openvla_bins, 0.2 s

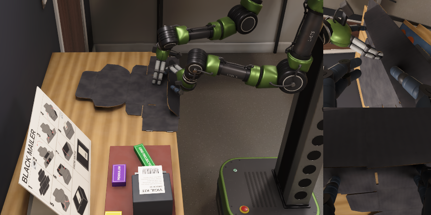R -19 -157 1899, -21 77 60, -4 61 -79, 126, tips 0 -76 145, 12 76 146, -12 74 147. L 40 -114 1739, -47 -6 88, 26 94 21, 51, tips 0 32 145, 12 -35 147, -12 -35 147. Base. Camera 1974, 1 -78 -62

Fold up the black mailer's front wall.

128 128 128 128 128 128 240 128 128 128 128 128 128 128 128 128 144 123 122 129 128 129 105 128 129 128 128 128 128 128 128 128 128 128 128
